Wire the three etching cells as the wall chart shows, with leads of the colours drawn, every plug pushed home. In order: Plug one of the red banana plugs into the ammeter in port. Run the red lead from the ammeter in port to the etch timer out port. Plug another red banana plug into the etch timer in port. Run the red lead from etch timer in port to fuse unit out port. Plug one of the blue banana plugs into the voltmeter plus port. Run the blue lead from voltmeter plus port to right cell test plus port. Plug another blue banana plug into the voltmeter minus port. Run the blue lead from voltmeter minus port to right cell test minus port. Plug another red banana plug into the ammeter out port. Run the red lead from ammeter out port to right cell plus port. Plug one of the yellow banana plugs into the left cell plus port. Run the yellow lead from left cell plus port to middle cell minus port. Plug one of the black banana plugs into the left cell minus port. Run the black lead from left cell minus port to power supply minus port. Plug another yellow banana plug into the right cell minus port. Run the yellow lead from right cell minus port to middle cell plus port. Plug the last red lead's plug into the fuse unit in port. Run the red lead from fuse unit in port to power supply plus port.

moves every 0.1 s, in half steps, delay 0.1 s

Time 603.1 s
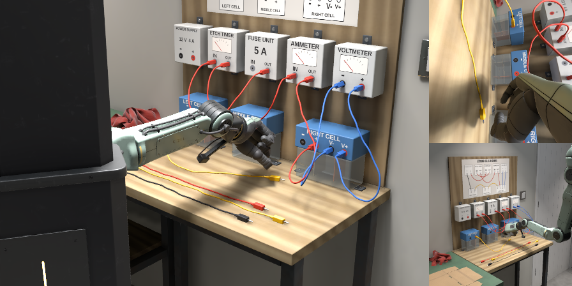C519 R540633603571569511497487599012t522534628i523579630m508552589r486549580e439591510

hold
hold
R500500500
R504508500498500502500
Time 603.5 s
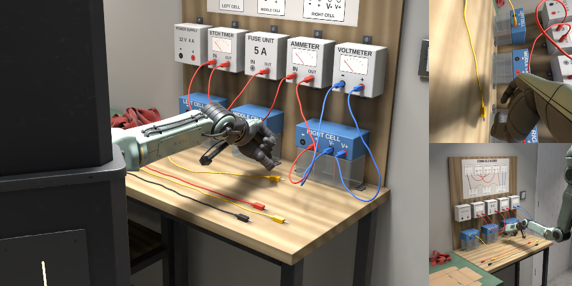C519 R541633603572569512496487599012t522534628i523579630m508552589r486549580e439591510

R512526501490500501500
R516542502486500499500
R514548501490500499500
R510542501494500501500
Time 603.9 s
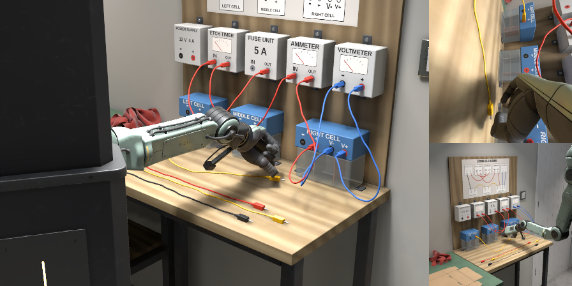C519 R544640603572569507496494600012t522534628i523579630m508552589r486549580e442590512

R502530498
R498520498
hold
Rt501500501i500499500
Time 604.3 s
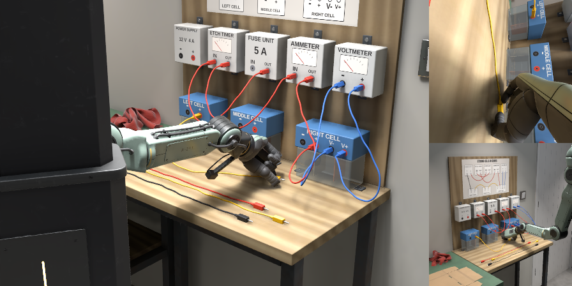C519 R544645602572570506496496600012t521534628i523579630m508552589r486549580e444589514

hold
hold
Rt502500501
hold
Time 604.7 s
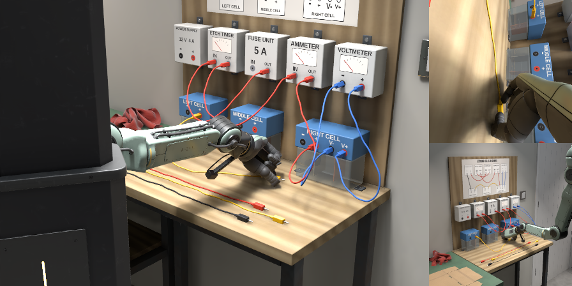C519 R544645603571570506496496600012t521535628i523579630m508552589r486549580e444589514

Rt502500502
Ri500499501
R500506500
Rt503499501
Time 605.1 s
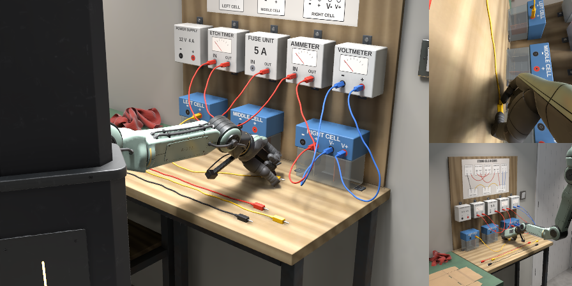C519 R544645602571570505496496600011t521535629i523578631m508552589r486549580e444589514

hold
Rt503499501i500501499
hold
hold
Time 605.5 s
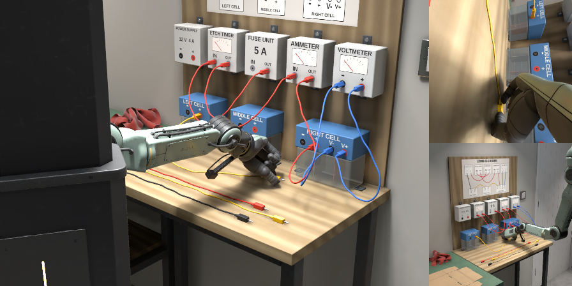C519 R544645602571570506496496600011t522535628i523578630m508552589r486549580e444589514

Rt503499502
hold
hold
hold
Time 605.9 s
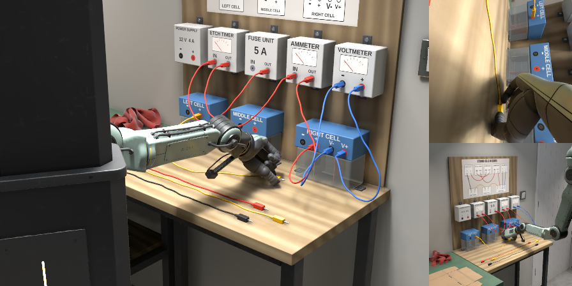C519 R544645602571570505496496600011t522535628i523579630m508552589r486549580e444589514

Rt504499502
Rt503500501
Rt501504500i500496500
hold
Rt501504500i501496500
Ri501496500
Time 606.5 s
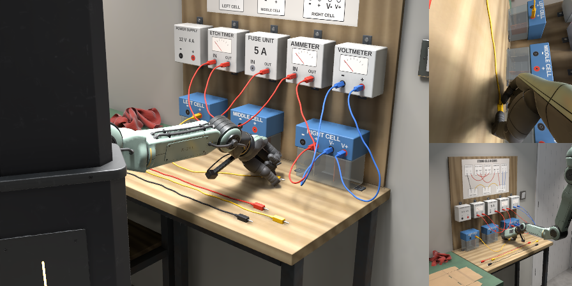C519 R544645602571570505496496600008t521537628i524576630m508552589r486549580e444589514

Ri501496501
Ri500496500
R500506498498500500500t500502500i500495500
Rt500503500i500495500
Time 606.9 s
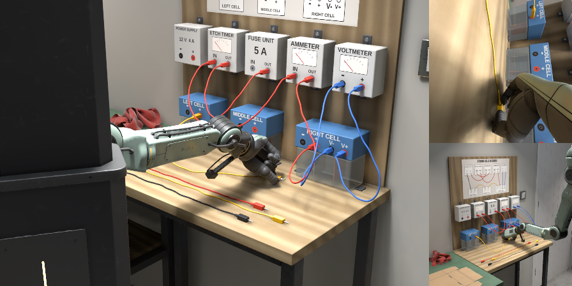C519 R544645603572570506496496600004t522539628i524573630m508552589r486549580e444589514

Rt500503500i500495500
R498508498t501500500i500498500
Rt501504498i501495498m500500499r500500499
Rt502511494i502489494m500500496r500500496
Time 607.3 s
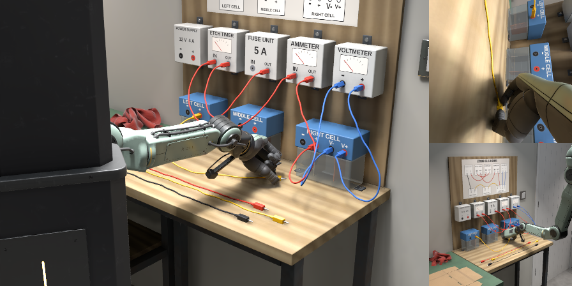C519 R544645603572569505496496600001t522541629i524570631m508552589r486549580e444589514

Rt502517491i503484490
R498506498i503485492m500500496r500500496
R496504496t503516492i501484492m500500496r500500497
R494502495i496486493m500500496r500500497
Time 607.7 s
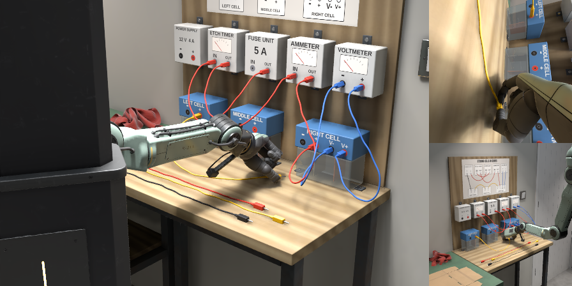C519 R545644603572569506497495600000t522543628i531567629m508553584r486549575e444589514

R492478495498498498500i499485492m500500496r500501497
R483450492500496498500i501485491m500500496r500501497
R456442480500490496500t502512494i497490494m500500496r500501497
R429442469499482494500t503511494i501490494m500500497r500501497
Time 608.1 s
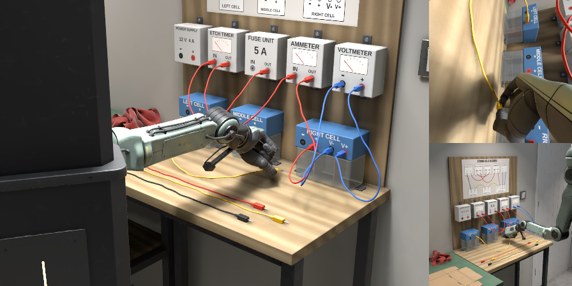C519 R541638601572569507494496600000t521542628i524568631m508553579r486550571e441590512

R411452465499478492500t503513493i502489493m500501497r500501497
R406462471497476492500t504515492i503487492r500501498
R403472484495474493500t503517491i503485491m500501499r500501499
R401476502493470493500
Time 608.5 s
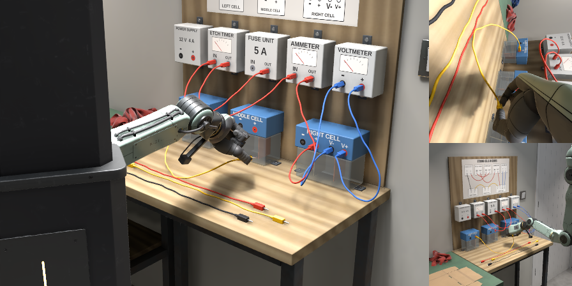C519 R522627595574565518477499597000t522542628i526568630m508554576r486551568e428593500

R403476523491464493500t502518491i501483490
R407476541489460493500
R428480559489458493500
R453486572486456495500
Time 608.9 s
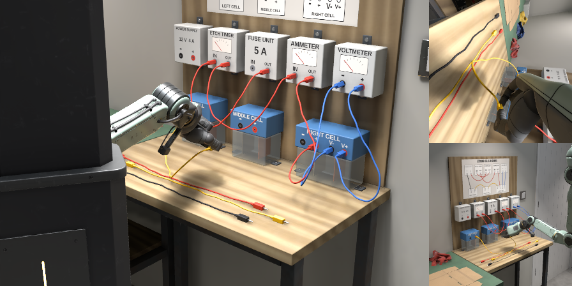C519 R501622602571562533452508587000t520543629i525568631m508554575r486551567e421593494

R491494575486460497500
R523500571488468499500
R538500562492478501500
R543498554494486501500
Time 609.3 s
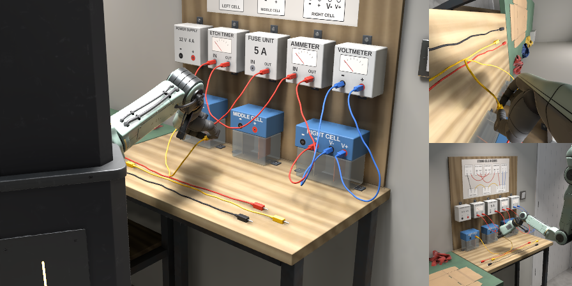C519 R501621618562564545431517570000t520543629i524568631m508554575r486551567e432592507

R541498548494492499500
R540498546494494501500
R534498540
R529498533498498500500
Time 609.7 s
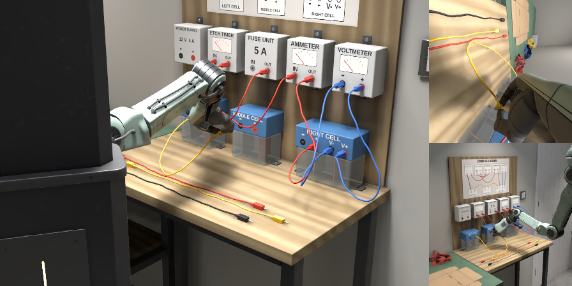C519 R510621629559566546427520565000t520543629i524568631m508554575r486551567e444588520

R522500522
R515498516t504516492i503484491
R507498509t504512494i502488493m500501499r500501499
Rt503509496i501490495
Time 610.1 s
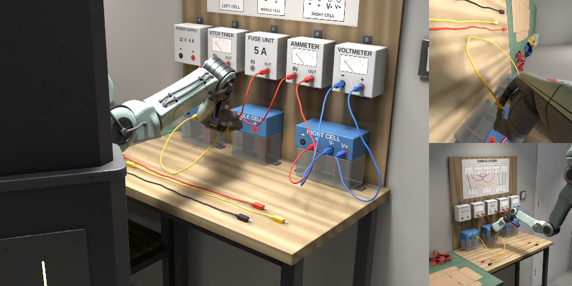C519 R514621633559566546426521564000t521543629i526568631m508554575r486552567e449585526

hold
Rm500500501
hold
R500500502500502502500
R502500504500504502500
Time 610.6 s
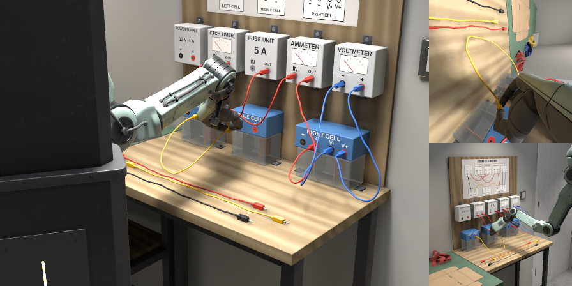C519 R514621633559566546426521564000t521543629i525568631m508555575r486552566e449585526

R504500504498504502500
R504502504498504502500
R505500507
R505500507
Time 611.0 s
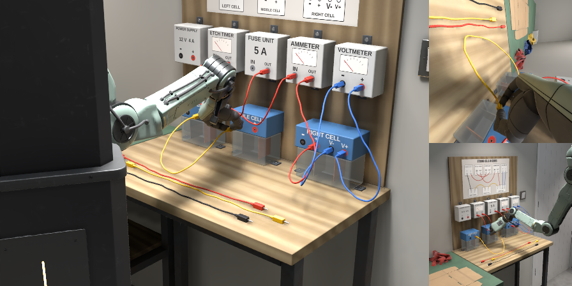C519 R515621634559568544428520566000t521543629i525568631m508555576r486552566e450584527

R506500505
R506500505
R505498507
R503498506
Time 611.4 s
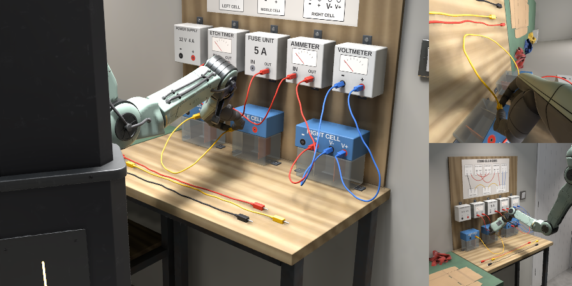C519 R516621636559568543428520566000t521543629i525568631m508555576r486552566e451584529

R504500504
R506500505
R507498507
R507498507t503511495i502489494m500499500r500499501
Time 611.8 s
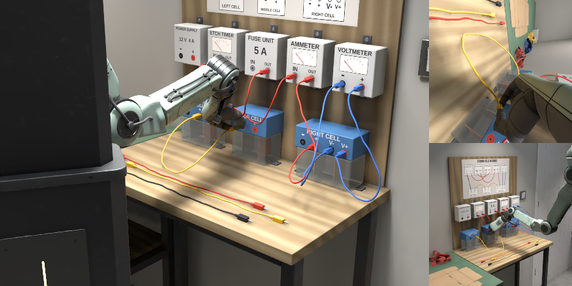C519 R517621637559568543428520566000t521543629i525568631m508555576r486552566e452583530

Rt502513494i502487493
R506500505t502515493i503485492
Rt502517492i503484491
Rt503518490i504482489
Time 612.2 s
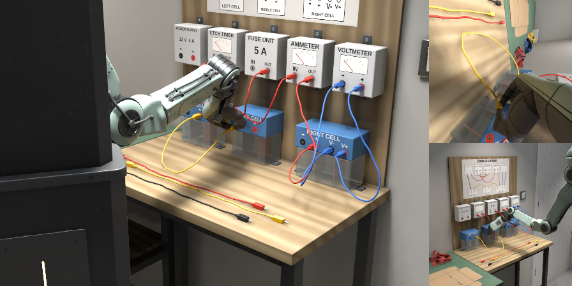C519 R517621637559568543428520566000t522543629i524568631m508554576r486551567e452583530

Rt503519490
Rt503520489i502480488
R506498505t505527483i506474481
R507498507t505528482
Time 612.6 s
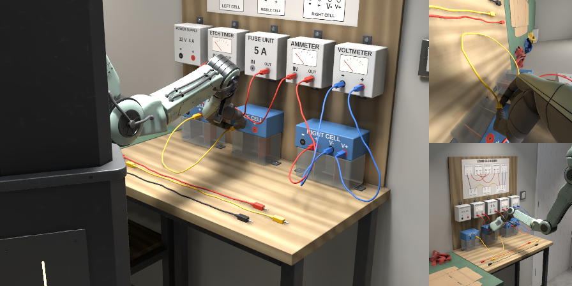C519 R517621637559568543428520566000t521543629i524568632m508554576r486551567e452583530

R509498509i506473480
R509498509498500502500t506529482
R509498509
R511500511
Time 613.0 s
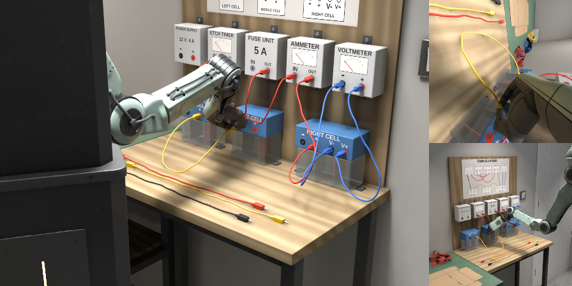C519 R518621638559569543428520566000t521543629i525568632m508554576r486551567e453582531

R513500515
R514500517500500500500
R518500520
R518500520498500502500
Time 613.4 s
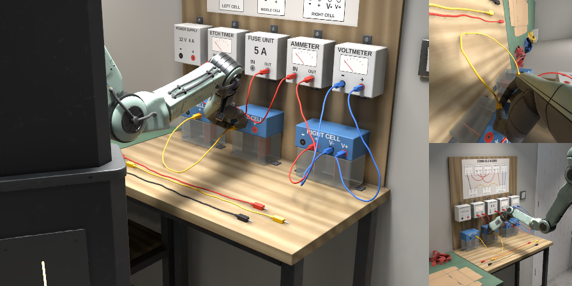C519 R518621639558569543428520566000t522543629i525568632m508554576r486551567e454581533

hold
R514500517
hold
hold
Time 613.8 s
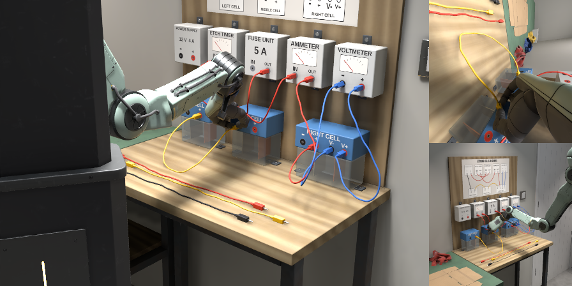C519 R519621639558570542427520565000t522543629i525568631m508554576r486551567e455580534

R509500511t504527483i505474481m500500501
R504500504500500500500t503517490i503485489m500499505r500498503
R500500500t501502498i500500497m500499510r500498508
R496498498t501494500i499508499m500501509
R485492488t501493501i499508500m500500508r500499506
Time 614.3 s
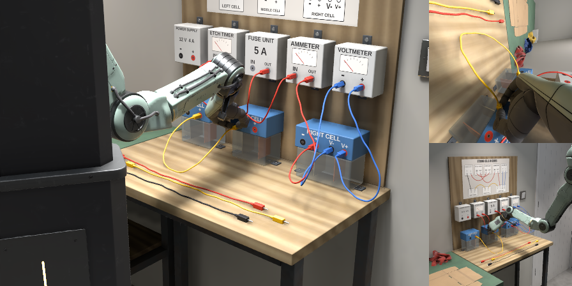C519 R519621639558569543427520565000t521543628i524568631m508553579r486550569e455581533

R474488477500502502500t500493501i499507501m500499504r500500504
R462490462502504502500t500497500i500502500m500500502r500500505
R451494449502506500500t499500500m500500501
R448498441502508500500t500501500i500499500r500500502
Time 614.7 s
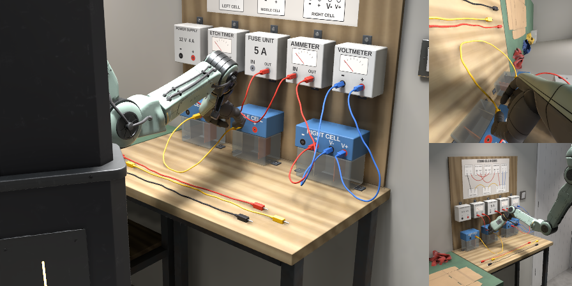C519 R514619634558570543428519567010t522535629i523577631m508552589r486549578e450584528

R448502441504510502500
R450504441504512502500
R450502439502516502500
R449492429500528504500
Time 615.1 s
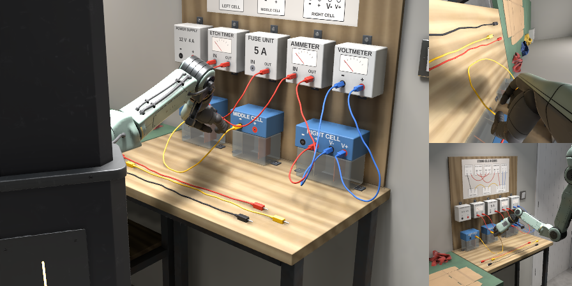C519 R502619621560569540433517572009t522536629i523576631m508552589r486549580e438590514

R452482421499540506500
R469478423499548506500
R495484429498556504500
R518498437500558504500
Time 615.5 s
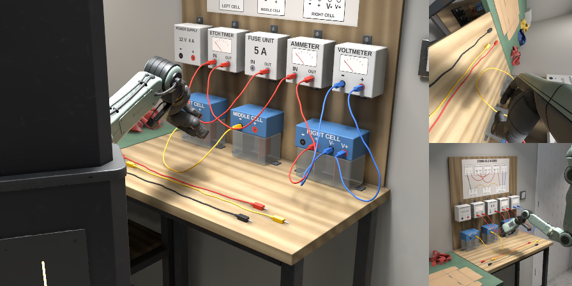C519 R493616603566572522455514588009t522536629i523576631m508552589r486549580e425593499

R532510441502558504500
R540516440502560502500
R542520440502560500500
R542522438502558496500
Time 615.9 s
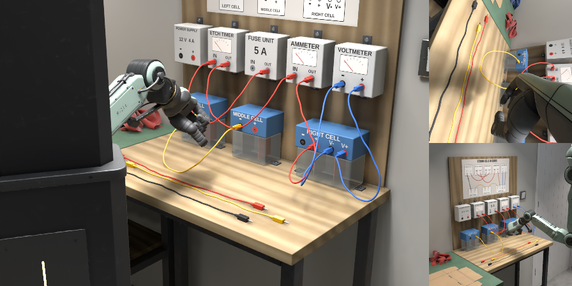C519 R499617588567574493497512599009t522536629i523576631m508552589r486549580e421593493

R545520436503558494500
R545520432505558490500
R544522426505558488500
R540530422505556488500
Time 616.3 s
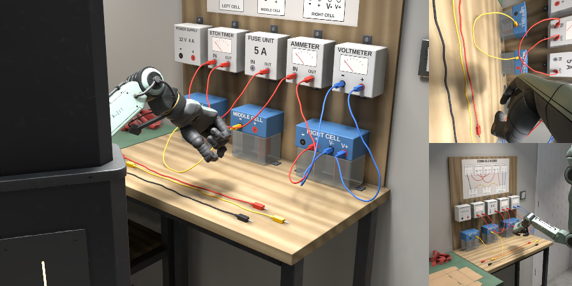C519 R508621572560573467540508591009t522536629i523576631m508552589r486549580e420593491

R536534419505554486500
R532538423505546488500
R527540432503534492500
R519536448501522494500
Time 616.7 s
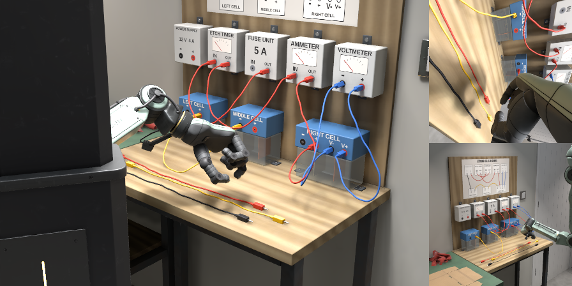C519 R516628554549571449573499569009t522536629i523576631m508552589r486549580e419593490

R512528465500512496500
R504516480
R501506494
hold
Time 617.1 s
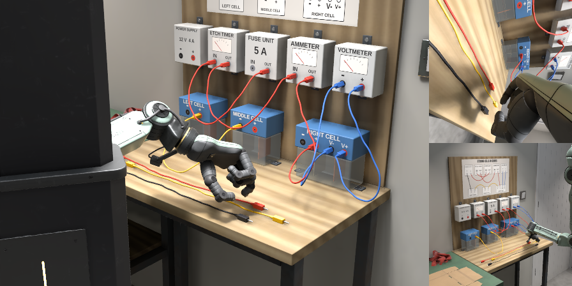C519 R518634545545570445580496560009t522536629i523576631m508552589r486549580e417592488

hold
R507518493
R512536485498502500500
R512546485
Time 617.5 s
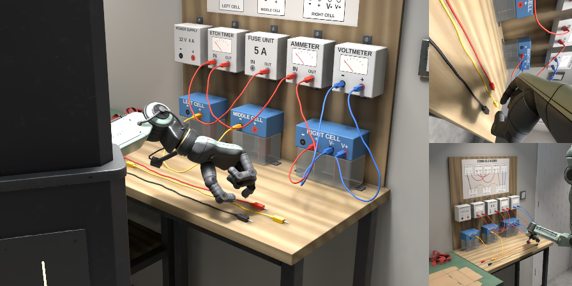C519 R519635545545570445580496560009t522536629i523576631m508552589r486549580e417592488

R509544491
R505536494
R500526498
R500512500500500500500
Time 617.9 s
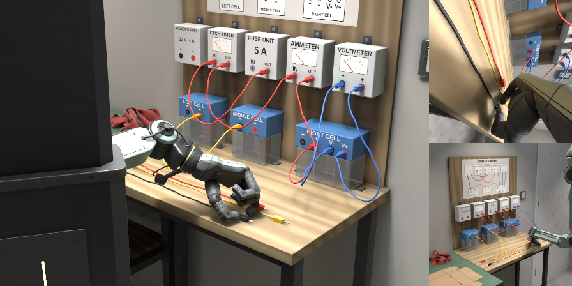C519 R521645543545569443580497559009t522536629i523576631m508552589r486549580e417592489

R498508500
hold
hold
Rt501502500i500497500
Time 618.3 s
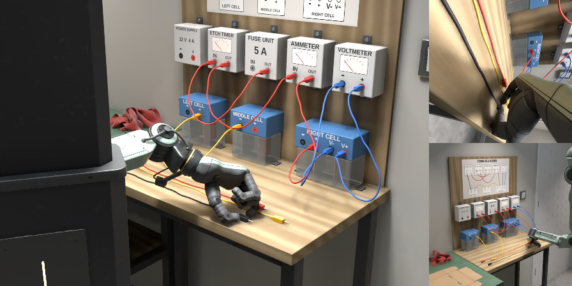C519 R521645543545569444580496559009t521537628i523576630m508552589r486549580e418592489

Rt501504500i501495500
hold
Ri501495500
Ri501494500
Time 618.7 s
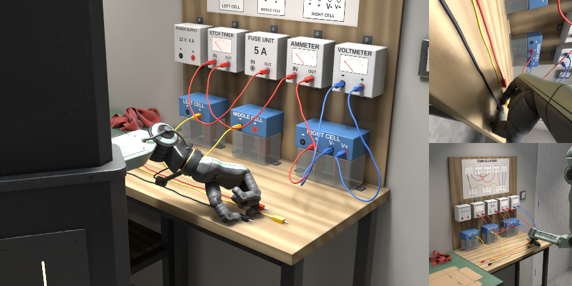C519 R521645543545569444580496559005t522539628i524575631m508552589r486549580e418592489

Rt500501500
Rt500502500i501494499
Rt500503500i501493499
Rt500503500
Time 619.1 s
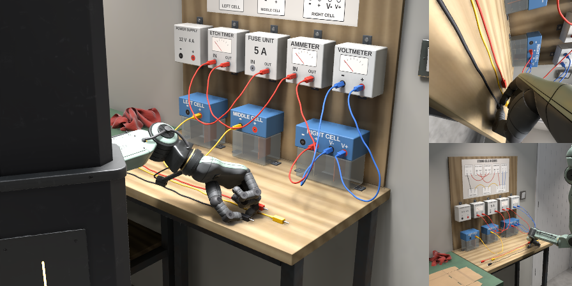C519 R521645543545569444580495559002t522541628i524573632m508552589r486549580e418592489

Rt500499500i500498499
Rt501505497i502492496m500500498r500500498
Rt502512494i503486492m500500496r500500496
Rt502516491i503482490
